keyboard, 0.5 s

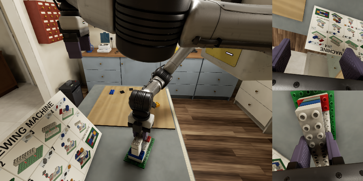R 18 443 394, 0 100 0, 92 1 -39, 31. L -192 107 461, 0 100 0, 3 0 -100, 94. Base. Camera 549, 0 50 87, 100 0 0

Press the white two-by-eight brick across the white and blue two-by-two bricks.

R> f4 s1 x31
